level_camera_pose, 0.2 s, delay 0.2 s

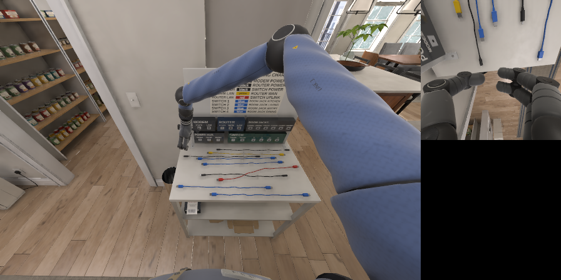R -161 641 654, -12 99 1, -19 -2 -98, 22, tips 0 -23 159, 15 22 160, -15 22 160. Base. Head 0 42. Camera 812, 0 67 74, 100 0 0
R460660414488599501481498402022t500500500i500500500m500500500 B500500500 E500500

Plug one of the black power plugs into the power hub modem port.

R451680423492600500501500400022 E501499
